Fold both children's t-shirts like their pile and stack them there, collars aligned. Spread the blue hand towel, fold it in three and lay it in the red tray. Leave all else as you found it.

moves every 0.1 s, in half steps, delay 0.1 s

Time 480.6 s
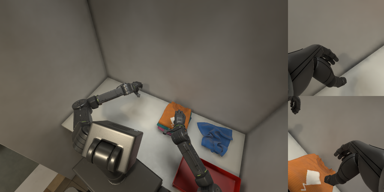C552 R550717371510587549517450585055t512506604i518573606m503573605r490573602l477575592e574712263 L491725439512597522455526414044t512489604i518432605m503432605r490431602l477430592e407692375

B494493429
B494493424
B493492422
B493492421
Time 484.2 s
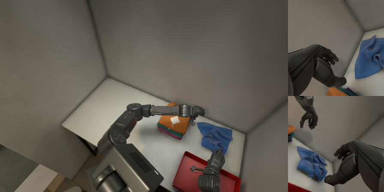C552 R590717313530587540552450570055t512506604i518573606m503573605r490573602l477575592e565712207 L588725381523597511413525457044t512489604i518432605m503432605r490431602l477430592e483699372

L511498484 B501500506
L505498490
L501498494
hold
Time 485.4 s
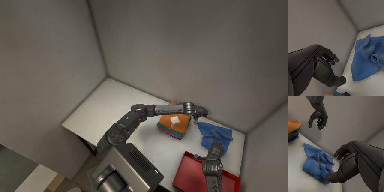C552 R595724327520594528554465577046t513512605i518570606m503570605r490570602l477570592e569709220 L594730382517598506408518465039t513486604i518435605m503434605r490434602l477431592e489697370

R537542574474500519500t500502500m500495500r500496500l500497500 L535522511496518512500t500499500i500501500r500502500l500501500
R538542575474500519500 L536522513499516513500t500501500m500501500l500502500
R537542574476498518500t500502500m500499500r500497500l500498500 L535522511499516513500t500500499i500501500l500501500
R529536562480498513500t500509499i500496500m500499500 L530518510499514510500t500501500i500501500m500501500
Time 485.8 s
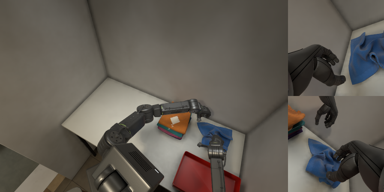C552 R600731338510598515556482581038t513515604i518566606m503566605r490566602l477567592e570702238 L600733384511599503404511474037t513485604i518436605m503435605r490435602l477433592e498694367

R521526546485498510500t500501500i500498500r500499500e483446586 L522514505498512508500i500500499
R511514526492500505500t500496500m500498500e489460554 Li500499500
Ri500501500m500498500 L503500498i500499500
Lt500499500
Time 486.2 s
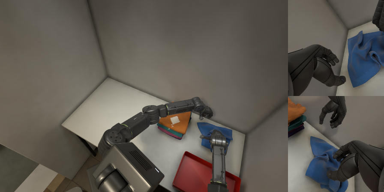C552 R605737347503600504556495583035t513517604i518563606m503565605r490564602l477566592e568694253 L604737386505600501402505481037t512486604i518436605m503436605r490436602l477434592e506691363

hold
hold
R498502497 L498502497
R498516497e499514506 L498516497e505514497
R498534497e499532506 L498534497e505532497
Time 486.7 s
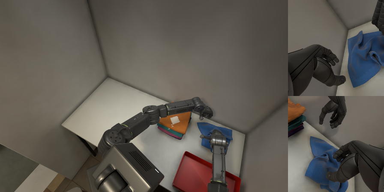C552 R605737348503600505556495583037t513515604i518564606m503564605r490564602l477566592e567693254 L604737386505600501402505481037t513485604i518436605m503436605r490436602l477434592e507691363

R498552497e497548507 L498550497e507548496
R501558497e495552508 L499558498e507552493
R501556497e496550505 L501556497e507552493
R498552497e498550504 L498552497e507552496
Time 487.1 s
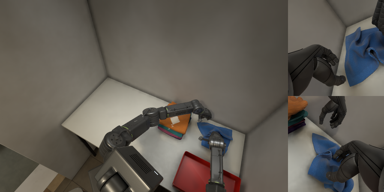C552 R605743348503600504556495583037t513515604i518564606m503564605r490564602l477566592e567700254 L604743386505600501402505481037t513485604i518436605m503436605r490436602l477434592e507698362

R498548497e498550504 L498548497e505550497
R498538497e500546504 L498538497e503546501
R498522497e502532503 Le504532500
L498506497
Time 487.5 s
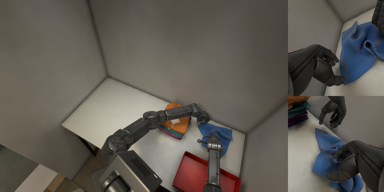C552 R605753348503600504556495583037t513515604i518564606m503564605r490564602l477566592e567709254 L604753386505600501402505481037t513485604i518436605m503436605r490436602l477434592e507707362

hold
hold
hold
hold
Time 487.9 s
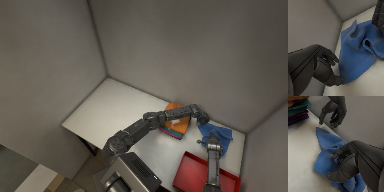C552 R605754348503600505556494583037t513515604i518564606m503564605r490564602l477566592e568711254 L604754386505600501402505481037t513485604i518436605m503436605r490436602l477434592e507709363

hold
R498506501t500501500 L501506497i500501500m500501500l500501500
R499516506500498500500t499500500i500499500r500499500l500499500e493490519 L503514498501498502500t500499500r500501500
R500526512498496501500t500505500i500496500m500499500e486484527 L507526500501496502500t500495500i500502500m500501500
R502532515498494501500t500501500i500499500e483478534 L510534501501496502500t500499500i500501500
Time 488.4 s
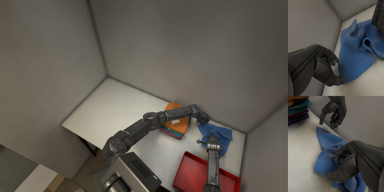C552 R605756348503600504556495583036t513515604i518564606m503564605r490564602l477566592e567711255 L605756386505600501402505481036t513485604i518436605m503436605r490436602l477434592e508709362

R500534514e482482535 L508536502499496503500
R499532510e481486531 L507532500
R499526506e480492524 L504526500500498500500
R498524501e483492522 L501522497
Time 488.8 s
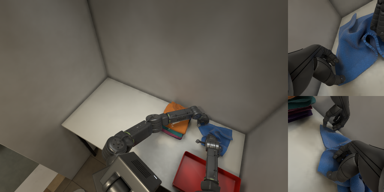C552 R605761351502600503554496584034t513516604i518562606m503563605r490563602l477565592e565708260 L606761387503600501402504479034t512483604i518437605m503437605r490436602l477434592e512709358

R497520499 L500520496
R498518497 L498518497
R498518497 L499512498
Rm500503502 L499508498
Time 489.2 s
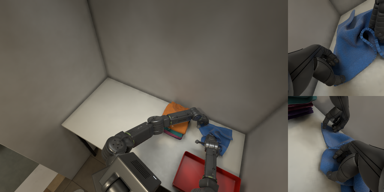C552 R606764352503600504554495584033t513516604i518562605m503561604r490563602l477565592e563707263 L607765387504600501402504478034t512484604i518437605m503437605r490436602l477434592e514709356

Ri500501500m500503503
Rm500504504
Ri500502500 Lt501501500
R497514495m500505504
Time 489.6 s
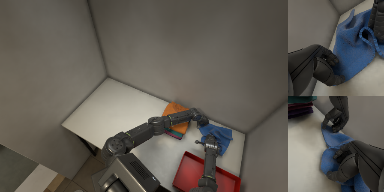C552 R606765352504600505554494584032t513516604i518562605m503560604r490563602l477565592e562707264 L607766386504600501402504478034t512484604i518437605m503437605r490436602l477434592e515709355

Rm501506504
Ri500502500
Rt500502500i500499500m500502502r500496500l500495500 L500506500t501498500i500501500m500501500r500504500l500504500
R498516497t500507499i500497500m500500501r500494500l500493500e493492511 L503506501t501492499i500504499m500503499r500506500l500507500
R499516498t501514497i500493499m500498500e491490515 Lt502485497i500508499m500505499
R500514500t502520495i500489498m501496500r500496500l500497500 L504504500t502479495i500511498m500506499r500503500
